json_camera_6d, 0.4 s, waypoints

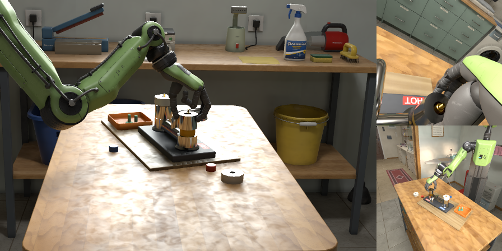R -1 -27 1601, -4 96 28, 99 7 -11, 41, tips 15 19 124, 24 75 125, 6 75 125, -10 43 56. Base. Camera 547, 4 -96 -28
{"arm": {"position": [-0.001, -0.027, 1.601], "rotation": [0.122, -0.277, 0.953, 0.992, 0.071, -0.106], "gripper": 0.041, "thumb": [0.015, 0.019, 0.124], "index": [0.024, 0.075, 0.125], "middle": [0.006, 0.075, 0.125], "ring": [-0.010, 0.043, 0.056]}, "base": [0.000, 0.000, 0.000]}

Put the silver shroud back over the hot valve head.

{"arm": {"position": [-0.002, -0.010, 1.606], "rotation": [0.109, -0.277, 0.955, 0.993, 0.066, -0.094], "gripper": 0.028, "thumb": [0.015, 0.021, 0.124], "index": [0.024, 0.074, 0.125], "middle": [0.006, 0.074, 0.125], "ring": [-0.010, 0.042, 0.057]}, "base": [0.000, 0.000, 0.000]}
